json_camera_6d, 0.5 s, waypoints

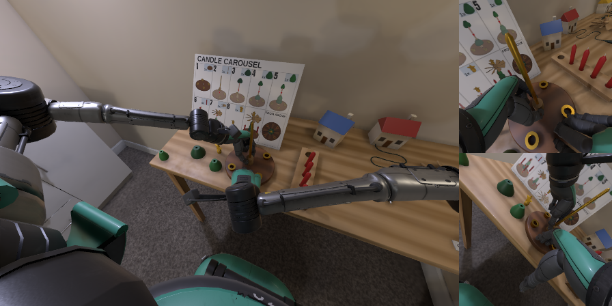R 31 126 471, 7 62 78, 10 -78 61, 96, tips 15 -12 123, 21 106 124, 4 107 125, -13 107 122, -28 104 102. L 69 16 536, 36 77 52, -64 61 -47, 12, tips 15 -28 124, 15 -66 125, 7 -44 74, -10 -40 66, -22 -39 59. Base. Head 23 42. Camera 472, -6 -64 -76
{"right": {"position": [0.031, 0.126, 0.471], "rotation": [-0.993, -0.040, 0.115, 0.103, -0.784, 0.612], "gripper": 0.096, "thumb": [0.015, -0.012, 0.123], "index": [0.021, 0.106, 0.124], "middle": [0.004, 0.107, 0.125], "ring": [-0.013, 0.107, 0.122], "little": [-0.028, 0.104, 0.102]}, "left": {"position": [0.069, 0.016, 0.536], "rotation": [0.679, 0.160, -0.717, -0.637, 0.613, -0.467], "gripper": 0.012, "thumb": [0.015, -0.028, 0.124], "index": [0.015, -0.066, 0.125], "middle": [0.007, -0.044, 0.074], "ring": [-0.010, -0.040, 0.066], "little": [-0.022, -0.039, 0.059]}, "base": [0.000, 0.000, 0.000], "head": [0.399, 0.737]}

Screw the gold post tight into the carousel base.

{"right": {"position": [0.032, 0.132, 0.475], "rotation": [-0.993, -0.041, 0.114, 0.105, -0.763, 0.638], "gripper": 0.096, "thumb": [0.015, -0.012, 0.123], "index": [0.021, 0.106, 0.124], "middle": [0.005, 0.100, 0.126], "ring": [-0.013, 0.107, 0.122], "little": [-0.028, 0.104, 0.102]}, "left": {"position": [0.070, 0.015, 0.538], "rotation": [0.307, 0.380, -0.873, -0.931, 0.309, -0.193], "gripper": 0.000, "thumb": [0.016, -0.043, 0.120], "index": [0.018, -0.050, 0.121], "middle": [0.007, -0.044, 0.069], "ring": [-0.010, -0.040, 0.061], "little": [-0.021, -0.040, 0.055]}, "base": [0.000, 0.000, 0.000], "head": [0.398, 0.737]}
